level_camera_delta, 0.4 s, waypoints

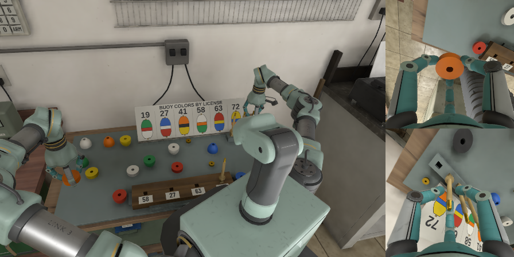R 335 734 1010, 0 100 0, -88 0 -47, 26, tips 0 -21 147, 19 10 147, -18 11 146. L -397 662 532, 0 100 0, 45 0 89, 48, tips 0 32 146, 27 -16 146, -28 -16 146. Base. Camera 890, 2 63 77, 100 -3 0

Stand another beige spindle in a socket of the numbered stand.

R499507500500499500481t500510499i490495499m509494501 L500500500500500500485t500480492i476514489m524514489 B500500500
